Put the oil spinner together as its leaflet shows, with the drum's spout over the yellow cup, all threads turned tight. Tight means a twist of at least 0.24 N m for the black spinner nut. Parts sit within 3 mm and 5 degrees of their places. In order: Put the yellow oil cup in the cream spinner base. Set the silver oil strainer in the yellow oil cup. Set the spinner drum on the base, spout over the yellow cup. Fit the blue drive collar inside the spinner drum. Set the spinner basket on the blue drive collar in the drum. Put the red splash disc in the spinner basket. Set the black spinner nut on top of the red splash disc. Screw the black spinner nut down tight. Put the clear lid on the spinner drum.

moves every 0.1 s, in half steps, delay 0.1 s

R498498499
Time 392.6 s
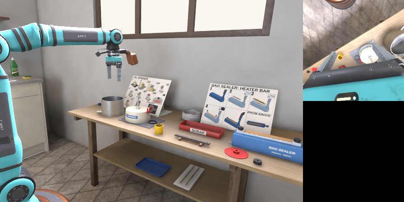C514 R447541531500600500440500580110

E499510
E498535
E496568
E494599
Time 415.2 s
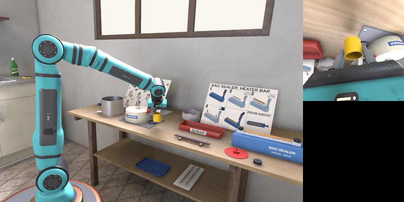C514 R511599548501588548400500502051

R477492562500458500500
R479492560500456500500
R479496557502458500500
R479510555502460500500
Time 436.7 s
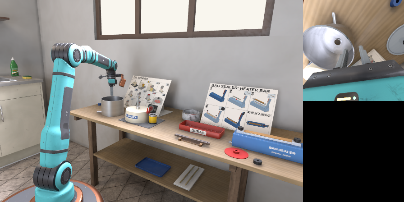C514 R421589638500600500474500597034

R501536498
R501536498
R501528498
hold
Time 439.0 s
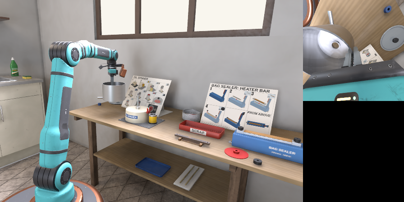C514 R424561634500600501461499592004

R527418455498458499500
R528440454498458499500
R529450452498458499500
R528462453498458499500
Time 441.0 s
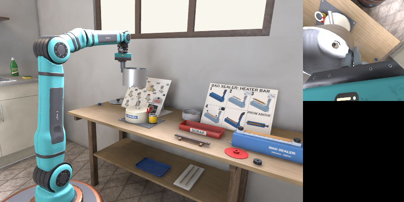C514 R452536593499600500403499474004

R529480454499458496500
R530482454500458496500
R528482454502458496500
R531484453502460497500
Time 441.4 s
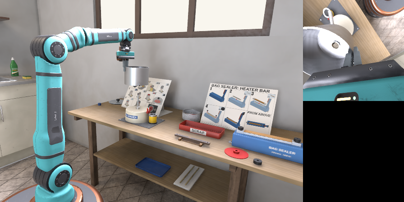C514 R458533585499600500414499448004

R530484455502458497500
R529488455500458497500
R528492456500458497500
R529498455500458497500
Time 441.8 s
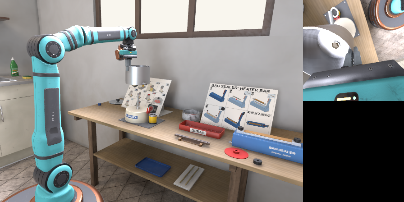C514 R463531577499600499432499426004

R529506454503458497500
R530524456502460496500
R527540457501462497500
R520552469501472497500
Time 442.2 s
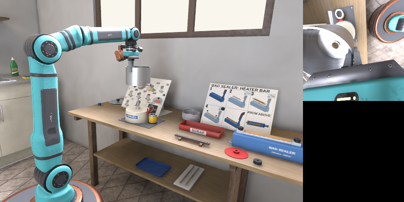C514 R469535569500600499455500411004

R511554482502484499500
R503536492
R500514496502498499500
hold
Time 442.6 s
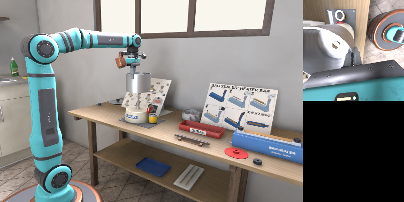C514 R471544565500600499465499406004

hold
R498494501504500499500
R498498501
R498518501506500500500
R499540498
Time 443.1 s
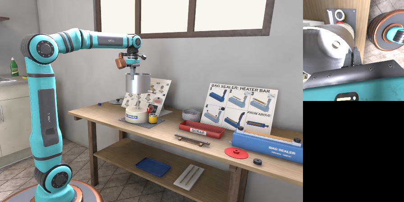C514 R471546566500600500465500406004

R499562498
R498570501
R498574501
R498572501504498499500
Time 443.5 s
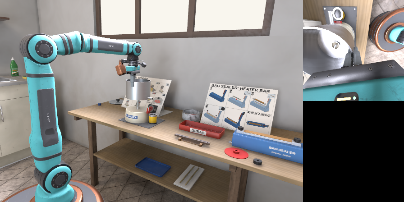C514 R471559566500600500465500406004

R497560499
R497544499
R499530498
R500522500
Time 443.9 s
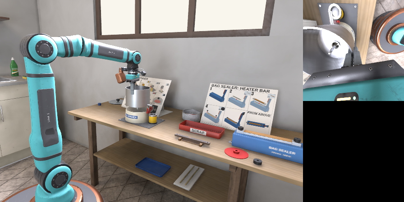C514 R471570566500600501466500406004

R500520500
R498518501
R499520498
R498518501
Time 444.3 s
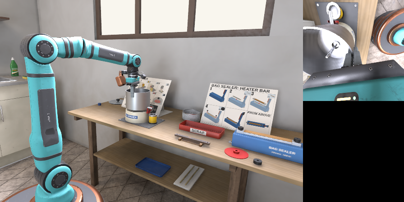C514 R471575566500600500466500406004

R500512500
hold
hold
R500500500503500501520
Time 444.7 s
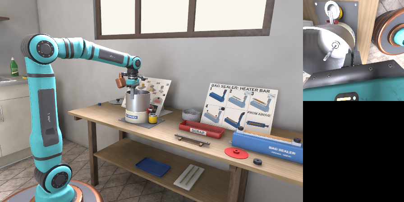C514 R471576566500600500466500406004

hold
hold
hold
hold
